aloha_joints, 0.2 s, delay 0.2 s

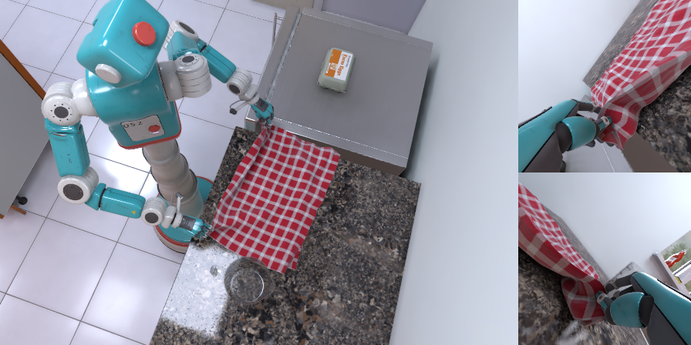R joints 36 19 -76 82 0 -9 44, 326 91 961, 27 46 -84, 50 68 54, 0, tips 15 38 76, 13 43 83, 4 21 78, -9 29 80, -18 30 72. L joints -65 -6 46 125 48 -25 0, 41 340 964, 17 3 -99, -69 -71 -14, 0, tips 15 -43 77, 16 -51 83, 4 -22 79, -8 -35 80, -18 -36 72. Torso joints 522. Camera 614 129 2122, -34 12 -93, 27 96 3
[-1.142, -0.104, 0.802, 2.180, 0.839, -0.445, -0.002, 0.00, 0.015, -0.043, 0.077, 0.016, -0.051, 0.083, 0.004, -0.022, 0.079, -0.008, -0.035, 0.080, -0.018, -0.036, 0.072, 0.631, 0.331, -1.331, 1.431, -0.004, -0.160, 0.764, 0.00, 0.015, 0.038, 0.076, 0.013, 0.043, 0.083, 0.004, 0.021, 0.078, -0.009, 0.029, 0.080, -0.018, 0.030, 0.072, 0.522]

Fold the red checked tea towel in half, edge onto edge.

[-1.166, -0.169, 0.776, 2.139, 1.087, -0.505, -0.202, 0.00, 0.016, -0.066, 0.056, 0.014, -0.031, 0.077, 0.004, -0.018, 0.076, -0.008, -0.036, 0.080, -0.018, -0.037, 0.072, 0.485, 0.399, -1.223, 1.477, -0.096, -0.124, 0.728, 0.00, 0.015, 0.056, 0.061, 0.013, 0.020, 0.072, 0.004, 0.020, 0.076, -0.009, 0.029, 0.080, -0.018, 0.031, 0.072, 0.520]
